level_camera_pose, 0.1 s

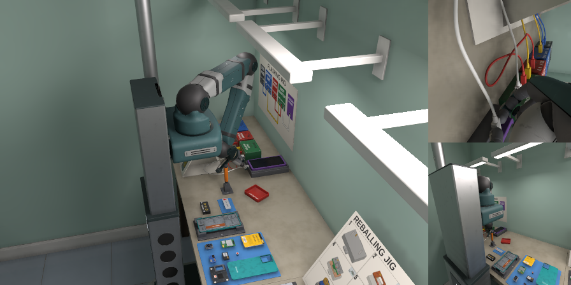R 121 1064 1527, 70 71 4, -18 12 98, 2, tips 18 34 106, 20 58 107, 6 46 62. Base. Camera 1095, -1 52 85, 100 3 0
R530766632570571504482512598002t500500500i500500500m500500500 B500500500

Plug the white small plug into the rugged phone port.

R532766633570571504483512598000t502522486i503480487
